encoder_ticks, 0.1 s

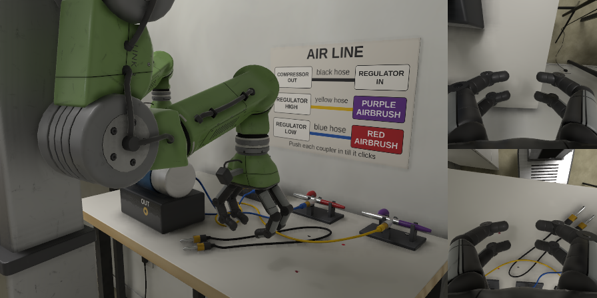R joints -1 -57 35 125 133 130 44, 216 -197 79, 0 0 -100, 1 100 0, 39, tips 18 -28 131, 18 28 130, -18 28 131, -18 -28 130. L joints 17 -7 55 64 59 -147 -54, 488 321 135, 0 0 -100, 11 99 0, 40, tips 19 28 130, 18 -28 131, -18 -28 131, -18 28 131. Torso joints 810. Base. Camera -320 -545 362, 78 60 -20, 61 -79 0
2040,1402,2443,3476,3560,3528,2549,39,18,-28,131,18,28,130,-18,28,131,-18,-28,130,2239,1970,2676,2776,2724,373,1438,40,19,28,130,18,-28,131,-18,-28,131,-18,28,131,810,0,0,2048

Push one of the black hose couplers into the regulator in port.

2043,1401,2443,3476,3560,3527,2546,39,18,-27,131,18,27,130,-18,27,130,-18,-27,130,2238,1968,2677,2776,2724,372,1439,40,19,28,131,18,-27,131,-18,-28,131,-18,28,131,810,0,0,2107
